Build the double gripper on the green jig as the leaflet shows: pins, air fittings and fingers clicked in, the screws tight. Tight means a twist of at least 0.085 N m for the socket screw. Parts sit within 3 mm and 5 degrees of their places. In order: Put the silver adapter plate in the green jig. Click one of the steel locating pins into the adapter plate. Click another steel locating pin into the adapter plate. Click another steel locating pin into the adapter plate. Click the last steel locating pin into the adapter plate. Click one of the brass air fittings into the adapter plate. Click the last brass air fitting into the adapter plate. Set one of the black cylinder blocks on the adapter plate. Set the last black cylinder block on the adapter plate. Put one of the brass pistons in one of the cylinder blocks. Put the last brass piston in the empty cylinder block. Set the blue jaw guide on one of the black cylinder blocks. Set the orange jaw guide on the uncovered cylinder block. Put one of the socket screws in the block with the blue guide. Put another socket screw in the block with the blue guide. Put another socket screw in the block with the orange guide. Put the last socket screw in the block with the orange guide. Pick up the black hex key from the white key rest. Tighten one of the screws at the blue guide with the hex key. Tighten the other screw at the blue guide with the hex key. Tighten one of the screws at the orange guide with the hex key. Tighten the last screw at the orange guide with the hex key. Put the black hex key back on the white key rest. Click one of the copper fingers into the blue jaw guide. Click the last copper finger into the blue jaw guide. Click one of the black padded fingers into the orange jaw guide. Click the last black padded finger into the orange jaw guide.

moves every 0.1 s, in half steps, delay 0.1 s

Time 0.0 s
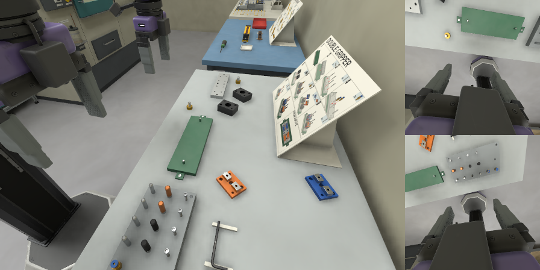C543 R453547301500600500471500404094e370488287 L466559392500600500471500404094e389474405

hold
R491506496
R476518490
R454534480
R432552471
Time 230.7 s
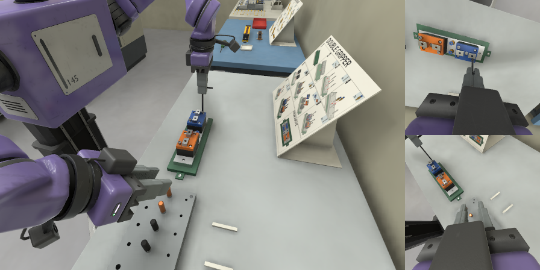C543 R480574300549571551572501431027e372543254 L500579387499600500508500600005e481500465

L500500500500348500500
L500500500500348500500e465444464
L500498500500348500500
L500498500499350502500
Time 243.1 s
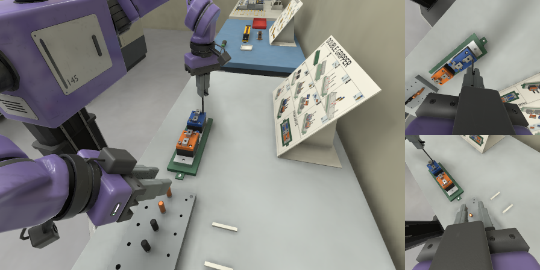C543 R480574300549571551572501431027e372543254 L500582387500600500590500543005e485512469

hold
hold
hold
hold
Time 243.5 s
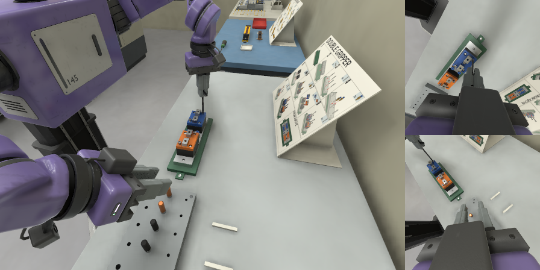C543 R480574300549571551572501431027e372543254 L500582387500600500596500528005e486514469

L499504502502494501500
L499504502502482501500
L500504500502472501500
L500502500500470500500
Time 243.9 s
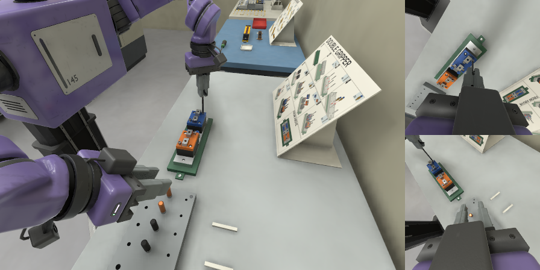C543 R480574300549571551572501431027e372543254 L500582387500600500594500534005e486514469

L500500500500478500500
L501494503500488500500
L502486501
L500478500500494500500
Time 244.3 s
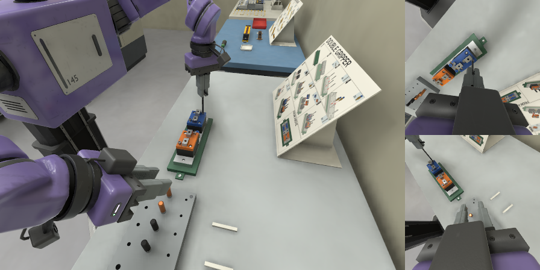C543 R481574300549571551572501431027e372543254 L500581387499600500589500545005e485512469

L500478500500476500500
L500484500500450500500
L500488500500414500500e488470493
L500490500500386500500e484460491
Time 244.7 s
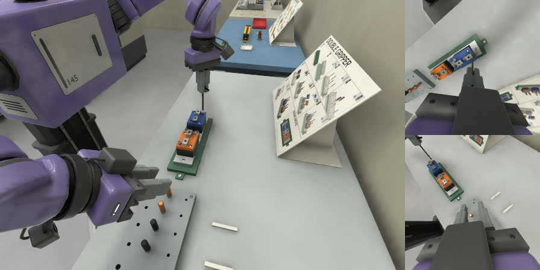C543 R480574300549571551572501431027e372543254 L500578387499600500580500560005e484509468

L496490499500368500500e482456486
L495492496500360500500
L490492492500358500500
L489492489500358500500
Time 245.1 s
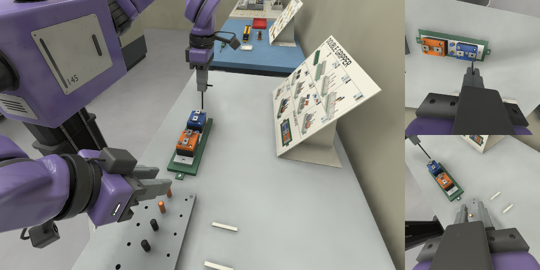C543 R480574300549571551572501431027e372543254 L500577387499600500516501599005e481502467

L486492486500358500500e469440464
L483492483500358500500e465442458
L482494480500358500500
L480494479499358502500
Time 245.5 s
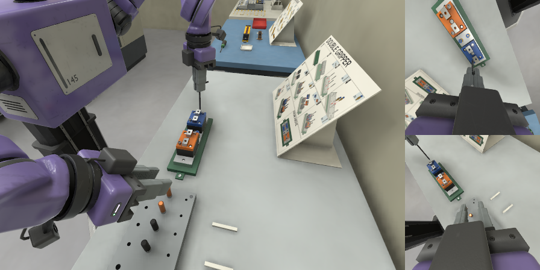C543 R480574300549571551572501431027e372543254 L497576384500600499437501578005e476492461

L480494479499358502500
L478496478499358502500e447442438
L480496479500358500500e442448434
L480498479500360500500e439452431
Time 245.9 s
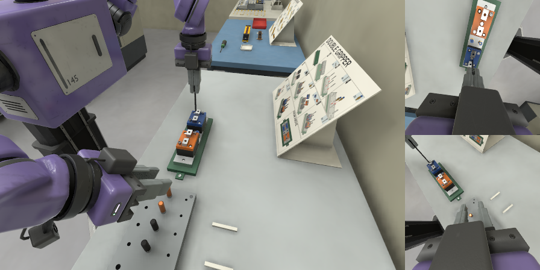C543 R480574300549571551572501431027e372543254 L494575381500600499400500505005e467481451

L483498483500360500500e435458431
L485498483500358500500e433464430
L488500487500358500500
L491502490500358500500
